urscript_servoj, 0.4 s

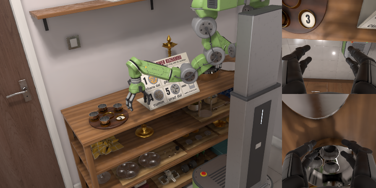R joints 17 6 37 58 136 125 -51, 523 -330 54, -1 0 -100, -99 17 1, 66, tips 18 -41 147, 18 41 146, -18 41 146, -18 -41 147. L joints 59 -19 61 69 57 -145 90, 278 525 121, 0 0 -100, 1 -100 0, 99, tips 18 58 147, 18 -58 147, -18 -58 146, -18 58 146. Torso joints 769. Base. Camera -956 1163 883, 79 -42 -45, -51 -85 -9
servoj([0.2936, 0.0971, 0.6408, 1.0120, 2.3748, 2.1887, -0.8926]) # right
rq_move(122) # right
set_thumb([0.018, -0.041, 0.147]) # right
set_index([0.018, 0.041, 0.146]) # right
set_middle([-0.018, 0.041, 0.146]) # right
set_ring([-0.018, -0.041, 0.147]) # right
servoj([1.0278, -0.3377, 1.0706, 1.2126, 1.0023, -2.5287, 1.5621]) # left
rq_move(54) # left
set_thumb([0.018, 0.058, 0.147]) # left
set_index([0.018, -0.058, 0.147]) # left
set_middle([-0.018, -0.058, 0.146]) # left
set_ring([-0.018, 0.058, 0.146]) # left
set_torso([0.769])
set_base([0.000, 0.000, 0.0000])

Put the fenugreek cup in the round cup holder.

servoj([0.2949, 0.1103, 0.5953, 1.0065, 2.4143, 2.1227, -0.8536]) # right
set_index([0.018, 0.041, 0.147]) # right
set_middle([-0.018, 0.042, 0.147]) # right
rq_move(53) # left
set_middle([-0.018, -0.058, 0.147]) # left
set_ring([-0.018, 0.058, 0.147]) # left
set_base([0.000, 0.000, -0.0001])
